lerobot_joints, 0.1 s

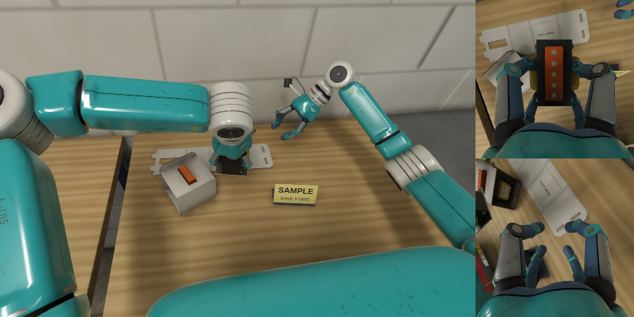R joints 68 29 -23 65 -97 96 -52, 583 -115 978, -1 61 -79, 1 -79 -61, 46, tips 0 -30 123, 30 0 123, 0 30 123, -29 0 123. L joints 112 47 -82 116 -96 76 37, 449 55 1046, 47 -11 -88, 43 -84 34, 59, tips 0 36 122, 37 0 123, 0 -37 123, -36 0 123. Torso joints 394. Camera 41 125 1461, 67 -14 -73, -16 -99 4
{"right_j1.pos": 67.5, "right_j2.pos": 28.6, "right_j3.pos": -23.1, "right_j4.pos": 65.4, "right_j5.pos": -97.5, "right_j6.pos": 95.7, "right_j7.pos": -52.1, "right_grip.pos": 36, "right_thumb_x.pos": 0.0, "right_thumb_y.pos": -29.6, "right_thumb_z.pos": 123.2, "right_index_x.pos": 29.6, "right_index_y.pos": 0.0, "right_index_z.pos": 123.2, "right_middle_x.pos": 0.0, "right_middle_y.pos": 29.6, "right_middle_z.pos": 123.2, "right_ring_x.pos": -29.0, "right_ring_y.pos": 0.0, "right_ring_z.pos": 123.4, "left_j1.pos": 111.8, "left_j2.pos": 46.6, "left_j3.pos": -81.9, "left_j4.pos": 115.6, "left_j5.pos": -95.9, "left_j6.pos": 75.7, "left_j7.pos": 37.1, "left_grip.pos": 47, "left_thumb_x.pos": 0.0, "left_thumb_y.pos": 35.8, "left_thumb_z.pos": 122.4, "left_index_x.pos": 37.3, "left_index_y.pos": 0.0, "left_index_z.pos": 123.0, "left_middle_x.pos": 0.0, "left_middle_y.pos": -37.0, "left_middle_z.pos": 122.8, "left_ring_x.pos": -36.2, "left_ring_y.pos": 0.0, "left_ring_z.pos": 122.8, "t1.pos": 393.6}

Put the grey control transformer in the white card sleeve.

{"right_j1.pos": 67.3, "right_j2.pos": 28.6, "right_j3.pos": -23.1, "right_j4.pos": 65.7, "right_j5.pos": -97.5, "right_j6.pos": 95.6, "right_j7.pos": -52.1, "right_grip.pos": 36, "right_thumb_x.pos": 0.0, "right_thumb_y.pos": -30.2, "right_thumb_z.pos": 123.2, "right_index_x.pos": 29.9, "right_index_y.pos": 0.0, "right_index_z.pos": 123.3, "right_middle_x.pos": 0.0, "right_middle_y.pos": 29.9, "right_middle_z.pos": 123.3, "right_ring_x.pos": -29.3, "right_ring_y.pos": 0.0, "right_ring_z.pos": 123.5, "left_j1.pos": 107.3, "left_j2.pos": 50.7, "left_j3.pos": -80.1, "left_j4.pos": 111.1, "left_j5.pos": -93.6, "left_j6.pos": 67.5, "left_j7.pos": 11.9, "left_grip.pos": 35, "left_thumb_x.pos": 0.0, "left_thumb_y.pos": 13.8, "left_thumb_z.pos": 114.3, "left_index_x.pos": -1.7, "left_index_y.pos": 1.0, "left_index_z.pos": 104.0, "left_middle_x.pos": 0.0, "left_middle_y.pos": 1.1, "left_middle_z.pos": 105.3, "left_ring_x.pos": 1.8, "left_ring_y.pos": 1.0, "left_ring_z.pos": 103.8, "t1.pos": 394.7}
